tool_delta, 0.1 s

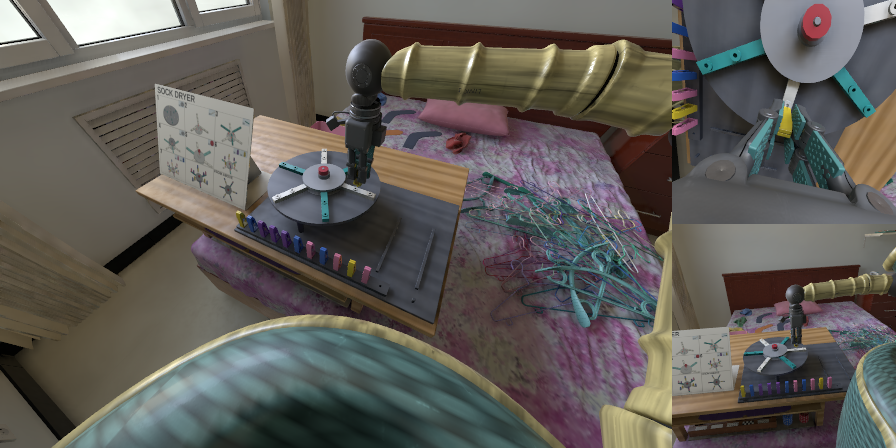R 61 360 486, 0 100 0, 49 0 87, 13. Camera 524, 0 76 65, 100 0 0

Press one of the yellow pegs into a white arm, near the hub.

R507502505500500499487
